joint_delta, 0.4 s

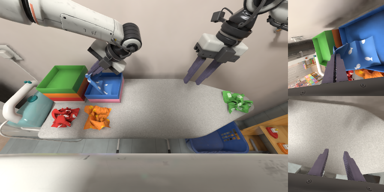R joints 101 54 -87 108 -74 91 -124, 430 -205 1051, 0 17 -99, 0 -99 -17, 45. L joints 116 11 -124 93 -88 108 -119, 484 240 1046, 12 77 -62, -10 -62 -78, 3. Torso joints 388. Base. Head 0 55. Camera 142 0 1346, 57 0 -82, 0 -100 0

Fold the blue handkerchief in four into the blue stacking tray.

R501501500500501501500500 L505493494499504501502497 T499 B500500500 E500500
